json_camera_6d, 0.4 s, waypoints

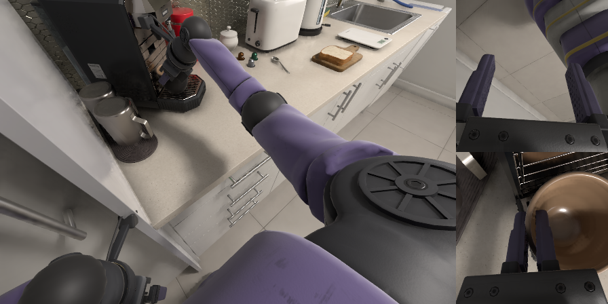R -178 -206 502, -63 19 75, 34 -80 49, 7. L -155 245 312, 0 62 79, 100 2 -2, 68. Camera 380, 0 -62 -79
{"right": {"position": [-0.178, -0.206, 0.502], "rotation": [-0.699, -0.563, -0.440, 0.340, -0.804, 0.488], "gripper": 0.007}, "left": {"position": [-0.155, 0.245, 0.312], "rotation": [0.029, -0.787, 0.616, 1.000, 0.024, -0.017], "gripper": 0.068}}

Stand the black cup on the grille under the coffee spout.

{"right": {"position": [-0.178, -0.205, 0.504], "rotation": [-0.696, -0.561, -0.448, 0.337, -0.806, 0.486], "gripper": 0.000}, "left": {"position": [-0.155, 0.245, 0.312], "rotation": [0.029, -0.787, 0.616, 1.000, 0.024, -0.018], "gripper": 0.068}}
